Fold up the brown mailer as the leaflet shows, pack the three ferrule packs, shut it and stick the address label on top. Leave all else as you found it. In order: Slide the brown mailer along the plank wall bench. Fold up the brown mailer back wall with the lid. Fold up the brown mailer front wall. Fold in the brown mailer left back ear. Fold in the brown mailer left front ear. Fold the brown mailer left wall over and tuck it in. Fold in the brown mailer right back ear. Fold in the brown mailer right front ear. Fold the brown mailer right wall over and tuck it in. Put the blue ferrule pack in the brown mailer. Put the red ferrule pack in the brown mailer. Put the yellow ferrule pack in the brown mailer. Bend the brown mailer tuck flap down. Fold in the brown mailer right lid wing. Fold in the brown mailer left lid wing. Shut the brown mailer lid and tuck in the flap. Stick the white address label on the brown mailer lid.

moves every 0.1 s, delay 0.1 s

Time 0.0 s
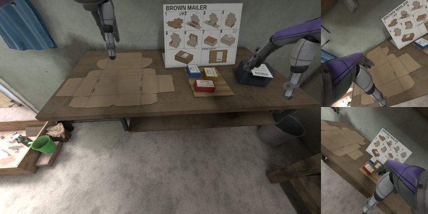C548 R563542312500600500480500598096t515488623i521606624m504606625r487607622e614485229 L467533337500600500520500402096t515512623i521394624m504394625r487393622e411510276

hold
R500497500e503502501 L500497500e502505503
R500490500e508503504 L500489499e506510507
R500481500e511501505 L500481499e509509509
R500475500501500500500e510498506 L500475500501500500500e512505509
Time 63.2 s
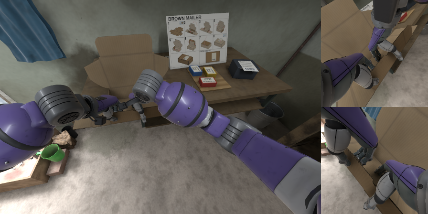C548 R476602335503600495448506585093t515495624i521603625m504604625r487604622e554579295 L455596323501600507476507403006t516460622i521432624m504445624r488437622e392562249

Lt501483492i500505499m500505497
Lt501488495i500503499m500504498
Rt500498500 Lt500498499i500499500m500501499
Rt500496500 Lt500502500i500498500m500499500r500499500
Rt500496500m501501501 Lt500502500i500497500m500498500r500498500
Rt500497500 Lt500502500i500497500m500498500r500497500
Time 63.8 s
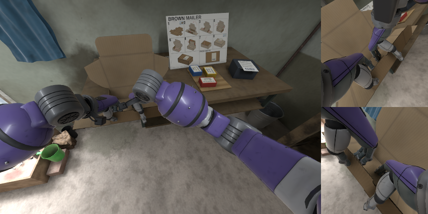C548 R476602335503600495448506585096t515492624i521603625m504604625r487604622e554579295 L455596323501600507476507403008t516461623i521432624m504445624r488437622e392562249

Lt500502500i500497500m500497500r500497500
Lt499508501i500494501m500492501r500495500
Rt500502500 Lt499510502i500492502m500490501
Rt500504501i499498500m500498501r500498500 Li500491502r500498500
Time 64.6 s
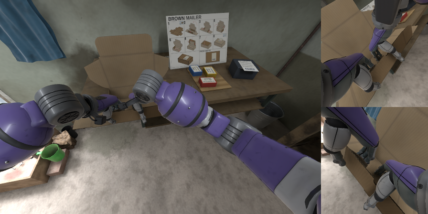C548 R476602335503600495448506585088t515498625i521598626m504603624r487599622e554579294 L455595324501600507476507403035t515474624i521418626m504431625r488430622e391562248

Rt500497500i500498500 L477500499t500505500
Rt500496500i500499500 L475500499
Rt500497499m500494501 L473501499i500502500
Rt500498500 L473503496501498500500t500505500i500500501m500496500r500495500
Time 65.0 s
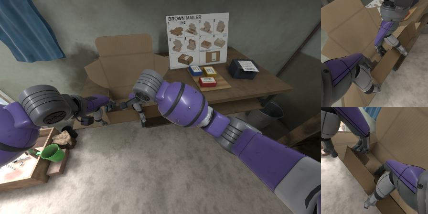C548 R476602335503600495448506585089t515497626i520598626m504603624r488594622e554579294 L446595323501600507476507403047t515480624i521411625m504426625r488426622e387559242

Rt500498500i501500500m500495502 L476507487505493500500t500504500i500501500
L480512479510488500500i500501500
Rt500499500 L482514476512486500500i500503500
L481514475512485500500i500504500
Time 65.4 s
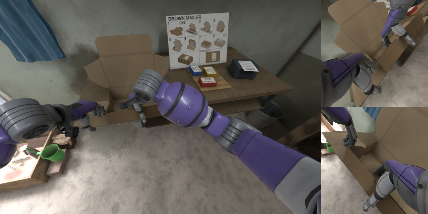C548 R476602335503600495448506585093t515493625i521599626m504603624r488594622e554579294 L435599316500599517488517402052t515484624i521412625m504422625r488421622e381556226

L481514476512486500500i500505500
L482515477512486500500i500505500
L485516481513487501500i500504500e499498479
Ri500500499 L489516487514488503500i500504500
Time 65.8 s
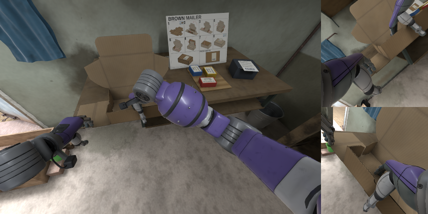C548 R476602335503600495448506585094t515492624i521599626m504603624r488594622e554579294 L428604308495595531505532405050t515484624i521417625m504422625r488421622e380554215

L493517495514491506500
L495519499515492507500
Ri500501500 L496519501516492508500
L497519501515493508500
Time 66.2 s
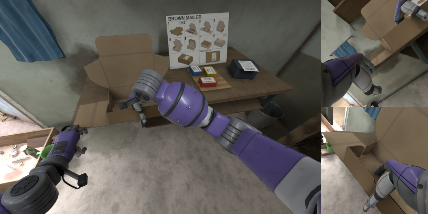C548 R476602335503600495448506585094t515492624i521598625m504603624r488594622e554579294 L424610304483585549516552416048t515484624i521421625m504422625r488421622e383561210

L497519501515493508500
L496518502515493509500t500503500i500498500m500497500r500498500
L496516504515496510500
L496514506514498511500
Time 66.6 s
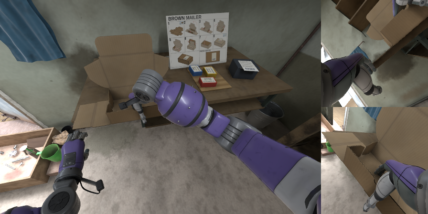C548 R476602335503600495448506585094t515492624i521599625m504603624r488594622e554579294 L422617305468569564516571431049t515485624i521421625m504421625r488420622e390574208

L494510508512500513500
L493509509511502515500
L492508510511503515500
L493507512510503513500
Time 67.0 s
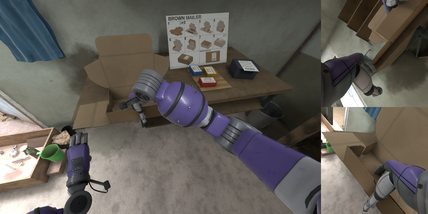C548 R476602335503600495448506585094t515492624i521599625m504603624r488594622e554579294 L420621308457549576501584446053t515487624i521420625m504419625r488419622e396582209

L494504518506502508500e506506515
L495500521e503503515
L496499514
hold
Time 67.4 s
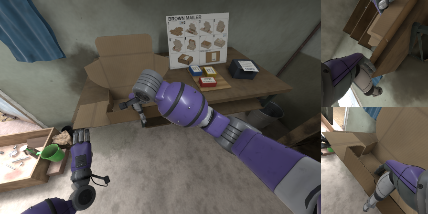C548 R476602335503600495448506585094t515492624i521599625m504603624r488594622e554579294 L417622315454535581489589455053t515487624i521420625m504419625r488419622e399585215

hold
Lm501500500
hold
Lm501501500
L500493501500500501500
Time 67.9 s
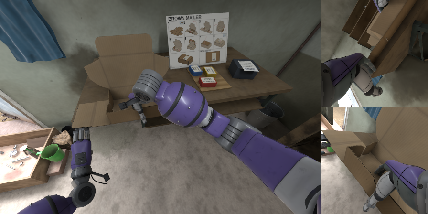C548 R476602335503600495448506585094t515492624i521599625m504603624r488594622e554579294 L417622316454536581489589455053t515487624i521420625m505419625r488419622e399585215

L500482503500501502500t500501500i500499500m500499500r500499500
L501475504500502503500i500498500m499497500r500498500
L501473504500503504500
L503473503500503504500
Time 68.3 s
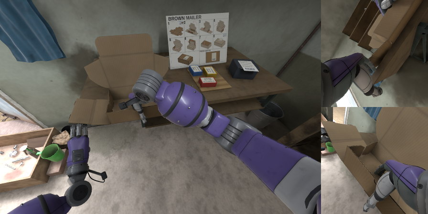C548 R476602335503600495448506585094t515492624i521599625m504603624r488594622e554579294 L417614317454534582485588455055t514488624i521418625m504419625r488418622e396582214

L505473503500502505500t501501500m500497501
L508475502499502506500t501504500i500497500m500494500r500497500
L511475503499502507500m500494500
L513476503498502507500t500503500m500494500e493490504
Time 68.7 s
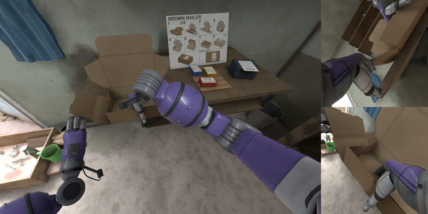C548 R476602335503600495448506585094t515492624i521599625m504603624r488594622e554579294 L420603317454531583477586455059t515490624i521416625m504415625r488416622e392577214

L514477503497502507500t500501500m500497500
L516478503497503508500t500503500i500496500m500497500r500497500
L519481504497503507500t500501500m500501500r500498500
L521482505496503507500t500504500i501493500m500499500r500496500
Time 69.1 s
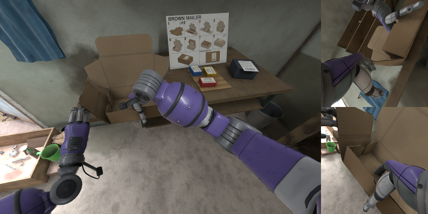C548 R476602335503600495448506585094t515492624i521599625m504603624r488594622e554579294 L426593319454529584466581453065t515493624i521414625m504411625r488413622e390574215

L522483505495503507500i501493500
L523485506493503508500
L523486507491504508500
L522489507489506509500
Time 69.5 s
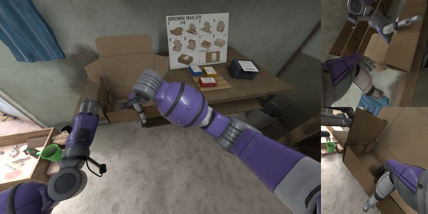C548 R476602335503600495448506585094t515492624i521599625m504603624r488594622e554579294 L437585321454532583454571447072t515496624i521408625m504410625r488410622e390574219

L522491508487507509500t500502500i500498500m500498500r500498500
L519496510485508508500t500504500i500496500m500497500r500496500e495489521
L516500511483510506500t500499500i500498500m500501500r500501500
L511503512483511505500m500501500
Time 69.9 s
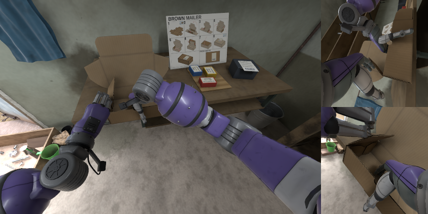C548 R476602335503600495448506585094t515492624i521599625m504603624r488594622e554579294 L444583324458542581441555441076t515498624i520406626m504408625r488407622e389572225

L508505513484511504500t500492500i501503500m500502500
L506507514485512505500t500489500i501505500m500503499
L505508516485513505500t500488500i501507500m500504499r500504500
L502509516485514505500t500490500i501506500m500505500r500505500
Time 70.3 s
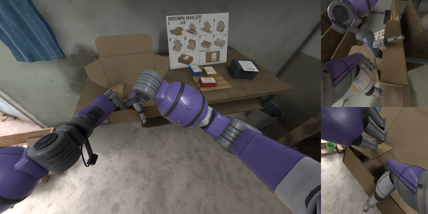C548 R476602335503600495448506585094t515492624i521599625m504603624r488594622e554579294 L448586330469558575426535442060t515487624i520412626m504412625r488411622e386562234

L500509516486514505500t500490499i501508500m500506500
L499510517486515505500t500506500i501502500m500502501
L499511517486515504500t500506500m500501500
L498513517487515504500i500502500m500503500r500504500
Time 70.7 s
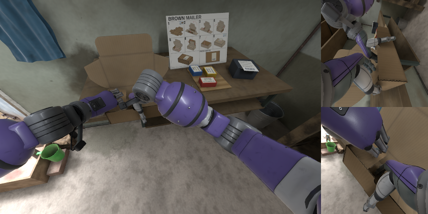C548 R476602335503600495448506585094t515492624i521599625m504603624r488594622e554579294 L449589335478569569414520453053t515484624i521417626m504416625r488415622e384554240

L497516518488515506500t499500500i500501500m500501500r500501500
L496516517490515507500t500496500i501500500m500505500r500505500
L495516517491516508500t500495500i501499500m500505500r500505500
L494515515492515509500
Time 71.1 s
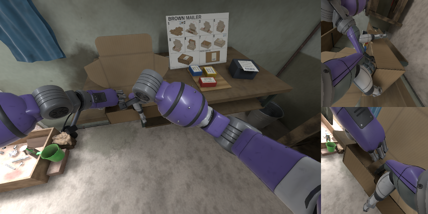C548 R476602335503600495448506585094t515492624i521599625m504603624r488594622e554579294 L448595342486578562405506471052t515485624i521416625m504420625r488419622e385542250

L495514514493515510500t500499500i500502500m500499500r500503500
L497511511494508507500t500496500i500505500m500499500
L498508507494497502500t500496499i500506500e507494511
L497504504495492500500t500494499i500507500m500502500r500502500
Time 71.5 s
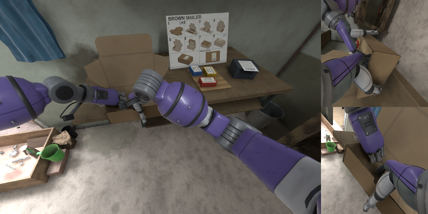C548 R476602335503600495448506585094t515492624i521599625m504603624r488594622e554579294 L446600347485582555402494483047t515480624i521416625m504421625r488423622e391536260

L497501502497495500500t500494499i500508500m500504500r500503500
L497501502498499501500t500494499i499508499
L497501501t501493499i499509499m500504499r500503500
L497500501499500500500t501492499i499509499m500504499r500503500
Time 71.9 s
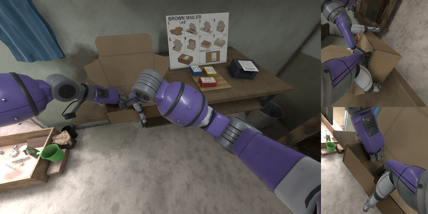C548 R476602335503600495448506585094t515492624i521599625m504603624r488594622e554579294 L445601347483584552402492480038t515475623i521421625m504425625r488425622e391535261

L497501501t500492499i500508499m500504499r500503500
L498501501499500500500t500493499i500507500m500504500r500503500
L498501501499500501500t499496499r500503500
L498500501498500501500r500503500
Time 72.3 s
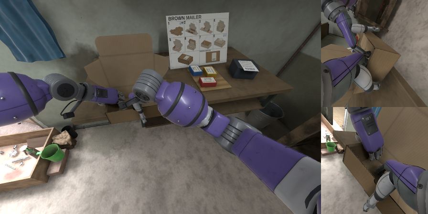C548 R476602335503600495448506585094t515492624i521599625m504603624r488594622e554579294 L444601347482585550402492480027t516470623i521426625m504430624r488430622e391535261

L498500501t500497500i500505499m500502500r500503500
L498501501
Lt500497500i500506499m500503500
Lt500496499i500507499
L498501501t500494498m500504499
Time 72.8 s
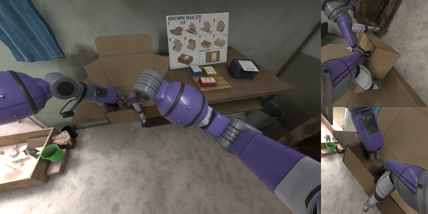C548 R476602335503600495448506585094t515492624i521599625m504603624r488594622e554579294 L443601347482585549402491480026t516469623i521426625m504430625r488433622e391535261

Lt500493498i500508499
L497500501500500497500t501483494i499514497m500507498
L496500501500500492500t501482494i499514497
L495499501500500489500t501480493i499516496m501509497r500502500
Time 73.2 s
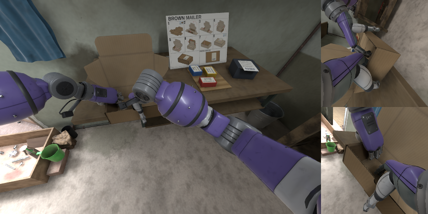C548 R476602335503600495448506585094t515492624i521599625m504603624r488594622e554579294 L443601347485586549402494480023t516467623i521428625m504431625r488433622e390536259

L494497501501499488500i500517496m501510497r500503500
L494497501501499489500t502481493i500518495m501511496
L494496502501500489500t502480492i500517495m500511496r500506498
L495496502501500492500t501480492m500511496r500507498
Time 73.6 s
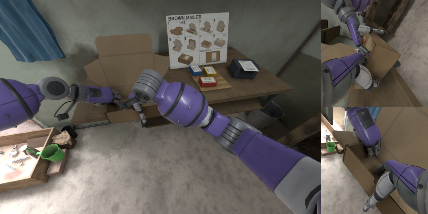C548 R476602334503600495448506585094t515492624i521599625m504603624r488594622e554579294 L442600347497587550402508480015t516463622i521433625m505434625r488434622e389541256

L496496501501500496500t501480492i499513496m500510497
L498497500t501481492i499509497m500508498
Lt501480491i499511497m500510497
L498497501t501478490i499513496m500511496r501506498
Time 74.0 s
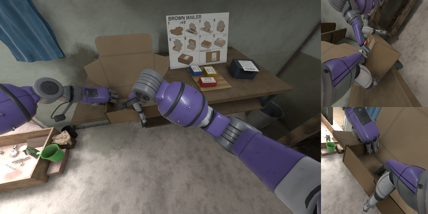C548 R476602334503600495448506585094t515492624i521599625m504603624r488594622e554579294 L441600347503587550403515480005t516458621i521439623m504438624r487437622e388544254

Lt501477489i499514495m500512495
L498498501t502475488i500516494m500513495
Lt502474487m501514495
Li499517494m501513495r500506498
L498499501503499502500t500481491i499512495m501511495r500505498
L498501501508498506500t499487495i499508497m500509496r500504498
L498503502511498508500t498492497i500505498m500508497r500504499
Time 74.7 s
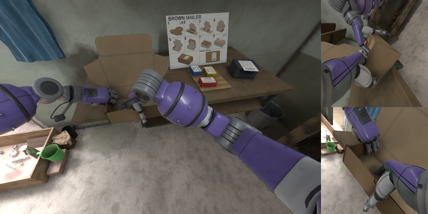C548 R476602335503600495448506585094t515492624i521599625m504603624r488594622e554579294 L441600347503586551403514481004t516458622i521440624m504439625r488437622e388544254

L498504502511498508500t498495498i499504499m500507497r500503499e497490498
L498505502511499509500t498497499i500502500m500506498r500502499
L498506502511499509500t498498500i500501500
L498508501511499509500t498498500
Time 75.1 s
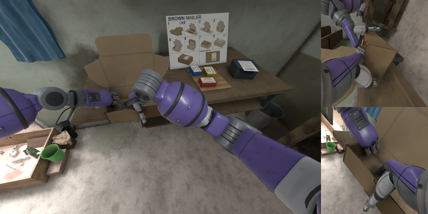C548 R476602335503600495448506585094t515492624i521599625m504604624r488594622e554579295 L441600347492576564402505481005t516460623i521439625m504439625r487438621e387540253

L499510500511499509500t499498499r501500500
L498511500509499507500t500497499r500499500
Lt501495498i500503499m500503499r500499501
Li500502500
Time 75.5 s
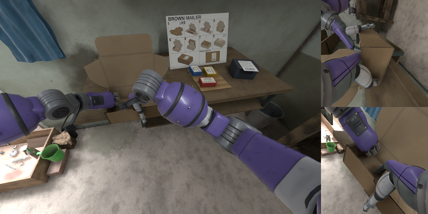C548 R476602335503600495448506585094t515492624i521599625m504604624r488594622e554579295 L441600348483567573402498479007t515462623i521440624m504441625r488438621e386541252

hold
Lt500496499m500502499
L497510500501501501500t500498500i500501500m500501500
L497508499497501499500t500501500i500500499m500499500
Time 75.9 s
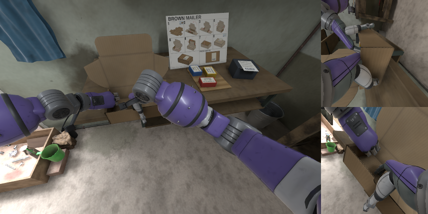C548 R476602335503600495448506585094t515492624i521599625m504604624r488594622e554579295 L441599348483567573402498479006t516462623i521440625m504441625r488438622e386541252

L498506498495500497500i500499500r500499500
L499504498494500497500t501499500i500501500m500501500r500501500
R502506499 L500498496494500498500t500499500i500500499m500501500r500499500
R502498499 L501491494495500498500t500501500i500498500m500499500r500498500
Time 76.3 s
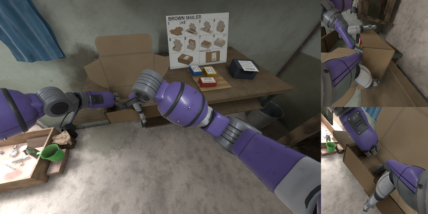C548 R476602335503600495448506585094t515492624i521599625m504604624r488594622e554579294 L441600347485573566402500479009t515463624i521439625m504439625r488438622e387537254

R502492499m500494501 L503487493496500499500t500510500i500491500m500492499r500491500
R501485499 L504484493496500499500i500491501m500494499r500495500e498488498
R500473500t500512503i500493502m500495500e495486511 L504478490495497496500i500494501m500495500r500496500e497485495
R500462500t500499500i500499500m500499500 L504470487493491492500t500509500i500493500m500493500r500493500
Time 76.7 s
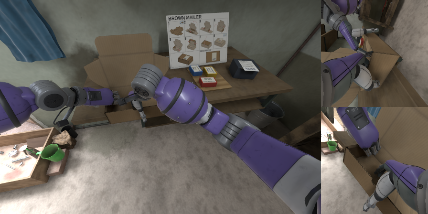C548 R477598334505600492448510585091t515493624i521599625m504598625r488594622e553577296 L442595344487578561402500479022t516469624i521432625m503434625r488431622e386532253

R503457502500500501500t500503499i500494500m500494500r500495500 L505465485492488490500t500513500i500489500m500489500r500488500
R508462504501500502500t500505498i500492499m500490500r500489500 L505468485491487490500t499517501i500484500m501485500r500486500
R520475511504501505500t500508499i500490500m500488500r500489500 L507477490491486491500t499518500i500482500m501483500r500484500
R534489517507501509500t500510500i500489500m500488500r500489500 L509488495491486492500t500519500i500482500m500482500r500482500
